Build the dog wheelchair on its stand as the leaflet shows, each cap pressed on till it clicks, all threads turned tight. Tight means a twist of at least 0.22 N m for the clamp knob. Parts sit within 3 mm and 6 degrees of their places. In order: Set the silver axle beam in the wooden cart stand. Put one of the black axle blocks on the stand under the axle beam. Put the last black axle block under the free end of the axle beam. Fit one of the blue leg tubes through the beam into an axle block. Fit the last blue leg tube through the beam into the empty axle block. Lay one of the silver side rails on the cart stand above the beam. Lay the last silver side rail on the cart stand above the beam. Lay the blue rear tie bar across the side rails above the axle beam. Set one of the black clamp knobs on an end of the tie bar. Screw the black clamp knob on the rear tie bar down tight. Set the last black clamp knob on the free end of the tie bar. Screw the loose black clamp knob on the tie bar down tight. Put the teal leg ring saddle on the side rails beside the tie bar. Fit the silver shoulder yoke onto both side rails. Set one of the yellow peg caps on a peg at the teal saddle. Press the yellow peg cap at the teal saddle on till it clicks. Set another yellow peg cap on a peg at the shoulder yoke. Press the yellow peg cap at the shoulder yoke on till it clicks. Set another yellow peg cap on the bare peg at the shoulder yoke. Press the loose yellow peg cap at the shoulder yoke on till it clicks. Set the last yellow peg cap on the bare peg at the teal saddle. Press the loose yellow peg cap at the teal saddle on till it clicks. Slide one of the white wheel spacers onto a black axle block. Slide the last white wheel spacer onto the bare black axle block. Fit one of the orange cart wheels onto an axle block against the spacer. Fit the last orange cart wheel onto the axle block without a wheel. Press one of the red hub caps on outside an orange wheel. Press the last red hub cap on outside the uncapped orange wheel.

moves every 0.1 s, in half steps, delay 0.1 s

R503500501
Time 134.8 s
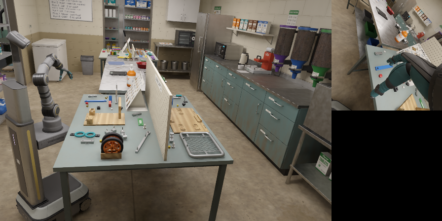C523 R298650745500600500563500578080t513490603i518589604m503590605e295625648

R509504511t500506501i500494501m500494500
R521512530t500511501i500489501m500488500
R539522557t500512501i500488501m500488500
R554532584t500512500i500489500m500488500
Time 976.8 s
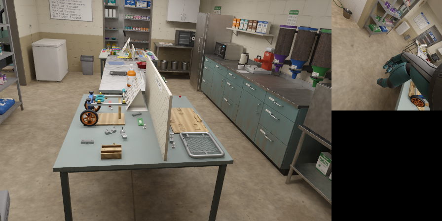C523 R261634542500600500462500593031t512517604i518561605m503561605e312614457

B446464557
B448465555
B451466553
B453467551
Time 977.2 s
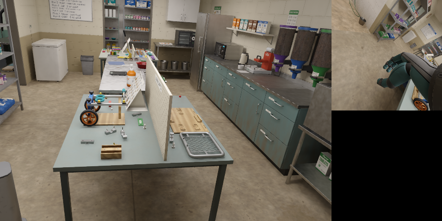C523 R269634516500600500445500584031t512517604i518561605m503561605e338614441

B455469549
B457471546
B460474542
B463476539
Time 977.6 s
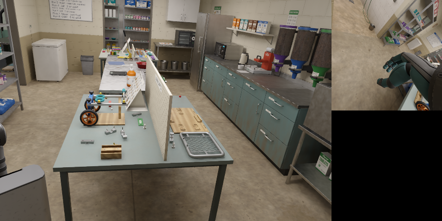C523 R279634499500600500434500575031t512517604i518561605m503561605e357614434

B466477537
B469479534
B472481530
B475484526
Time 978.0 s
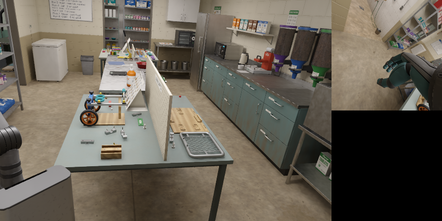C523 R286634488500600500427500569031t512517604i518561605m503561605e368614431

B478486523
B481488520
B485490516
B488493513
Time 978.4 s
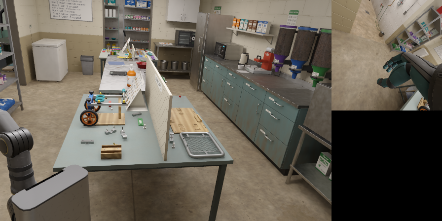C523 R293634480500600500422500563031t512517604i518561605m503561605e380614429

B491495509
B495497505
B498498502
B498498501
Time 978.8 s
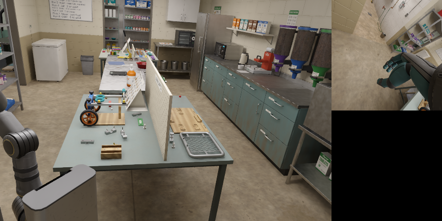C523 R295634477500600500421500561031t512517604i518561605m503561605e382614428

B496496500
B493494500
B490491501
B487488502
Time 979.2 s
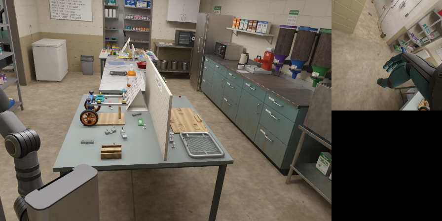C523 R297634477500600500421500561031t512517604i518561605m503561605e384614429

B484486502
B481484501
B478481502
B476478502
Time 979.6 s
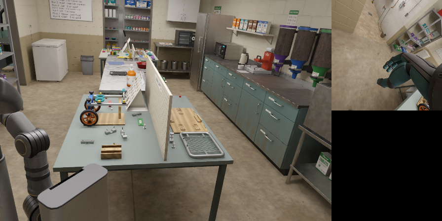C523 R305634478500600500421500561031t512517604i518561605m503561605e393614430

B473476503
B471475503
B468472503
B466470503
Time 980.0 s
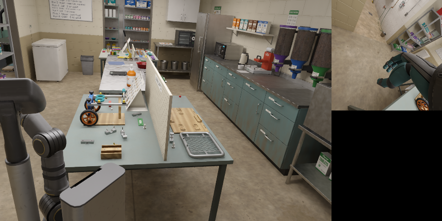C523 R319634480500600500420500560031t512517604i518561605m503561605e407614432

B464468504
B462466504
B459464504
B457462504
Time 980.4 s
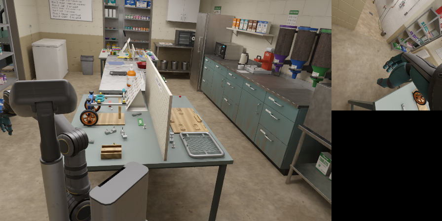C523 R338634482500600500420500559031t512517604i518561605m503561605e426614435

B455460504
B453458505
B451457505
B450456505
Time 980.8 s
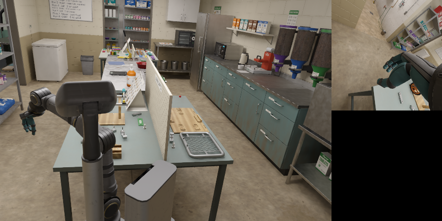C523 R365634486500600500419500558031t512517604i518561605m503561605e458614441

B449454505
B447453505
B446452505
B445451505
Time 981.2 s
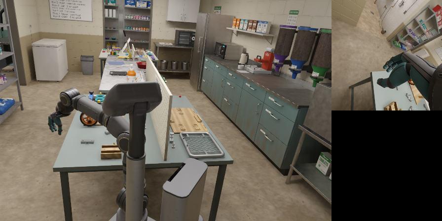C523 R393634490500600500418500557031t512517604i518561605m503561605e486614446

B444450506
B443449506
B442448506
B441448506
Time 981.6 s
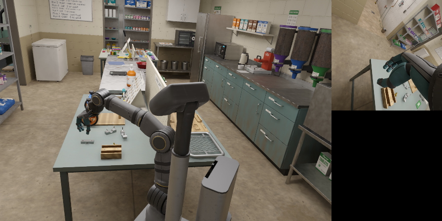C523 R419634494500600500417500556031t512517604i518561605m503561605e509614451

B441448506
B441447506
B441447505
B441447505
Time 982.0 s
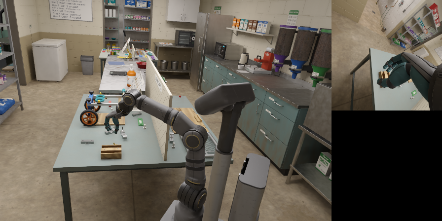C523 R454634500500600500416500554031t512517604i518561605m503561605e549614460

B441447506
B441447506
B441448506
B440448505
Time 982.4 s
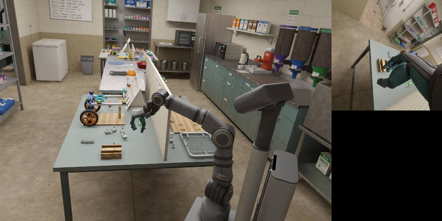C523 R480636505502600501415501553031t512517604i518561605m503561605e582614469

B441448506
B443450506
B445451506
R510504498 B446452505
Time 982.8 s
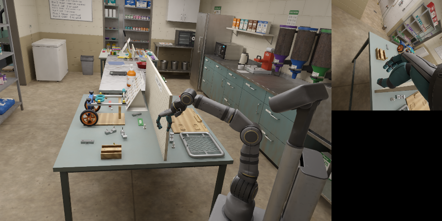C523 R514634514500600500414500551031t512517604i518561605m503561605e614614478

R510504498 B447452505
R517504499 B448453505
R506504493 B449454505
R479510487 B451457505
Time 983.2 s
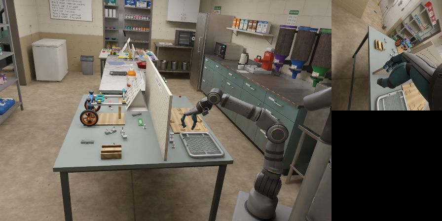C523 R546634521499600500414499550031t512517604i518561605m503561605e641614486

R490500498 B453459505
B454459505
B456460504
R499500503 B458462504
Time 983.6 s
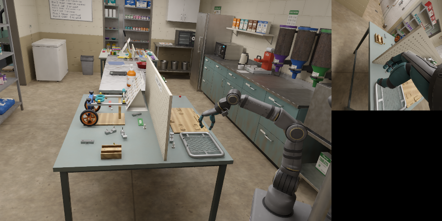C523 R568634526500600500413500549031t512517604i518561605m503561605e664614492

B460465504
B462467504
B464469504
B467470503
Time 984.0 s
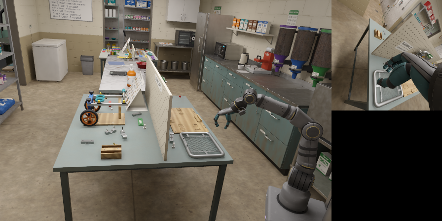C523 R586634531500600500412500548031t512517604i518561605m503561605e680614497

B468471502
B471473501
B475477502
B478480502
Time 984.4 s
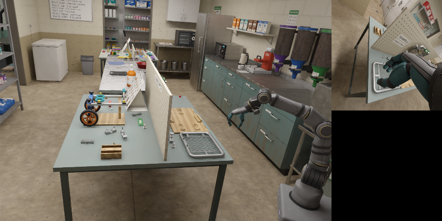C523 R606634536499600500412499547031t512517604i518561605m503561605e698614500

R484500504 B481483502
R482500503500500500500 B483485502
R483498505 B485488502
B488490502
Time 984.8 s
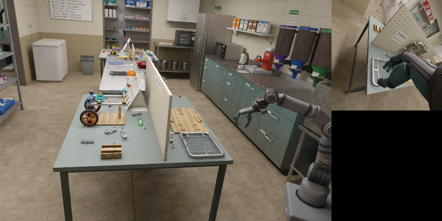C523 R615634539499600500412499547031t512517604i518561605m503561605e707614503

R484500504 B491493502
R484500504 B494495501
B496497500
hold
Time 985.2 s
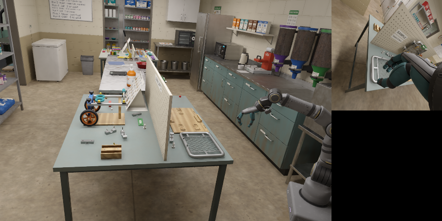C523 R619634540499600500412499547031t512517604i518561605m503561605e709614503

hold
hold
R488500503
B501498500
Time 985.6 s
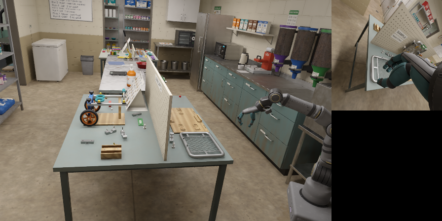C523 R619634540499600500412499547031t512517604i518561605m503561605e710614503

B503495500
B505491501
B508487501
B510483501
